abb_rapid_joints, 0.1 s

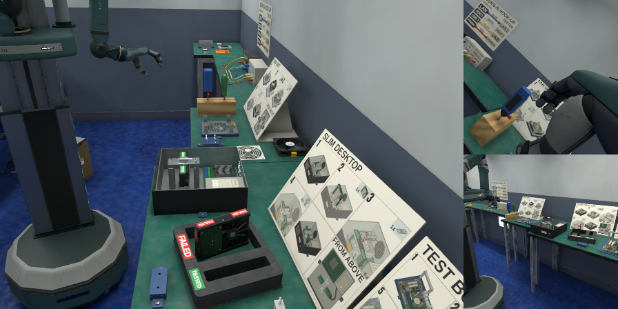R joints -93 52 134 -78 0, 16 498 251, -3 57 -82, -5 82 57, 57, tips 15 11 124, 21 83 126, 4 82 125. Torso joints 857. Base. Camera 1580 168 661, -80 37 -47, 41 91 2
MoveAbsJ [-93.3,52.4,134.2,-78.5,0.0], vmax, fine, tool0;
g_MoveTo 57.1;
Set_thumb [15.2,10.6,124.3];
Set_index [21.0,83.1,125.6];
Set_middle [4.3,82.4,124.9];
Set_torso [856.8];
Set_base [0.0,0.0,0.0];

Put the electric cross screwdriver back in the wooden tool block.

MoveAbsJ [-93.3,52.4,134.2,-78.4,0.1], vmax, fine, tool0;
g_MoveTo 57.5;
Set_thumb [15.4,10.5,124.3];
Set_index [21.2,84.0,125.6];
Set_base [0.1,0.0,0.0];
